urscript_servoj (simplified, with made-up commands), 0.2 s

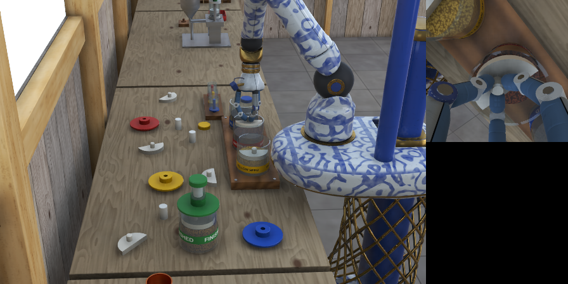R joints 6 31 -53 132 44 49 -21, 270 -211 924, 2 21 -98, 32 -93 -20, 10, tips 0 -12 146, 11 7 147, -11 7 146. Torso joints 576. Base. Camera 472 1508 1749, -4 -88 -47, -100 5 0
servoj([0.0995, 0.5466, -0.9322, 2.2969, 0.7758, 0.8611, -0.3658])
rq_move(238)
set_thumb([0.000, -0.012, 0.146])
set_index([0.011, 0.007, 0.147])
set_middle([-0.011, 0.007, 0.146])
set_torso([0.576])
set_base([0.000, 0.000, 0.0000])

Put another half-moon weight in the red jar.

servoj([0.1321, 0.5755, -0.8923, 2.3052, 0.8194, 0.8319, -0.4020])
rq_move(254)
set_thumb([0.000, 0.003, 0.138])
set_index([-0.008, -0.005, 0.135])
set_middle([0.007, -0.004, 0.134])
set_base([0.000, 0.000, -0.0001])
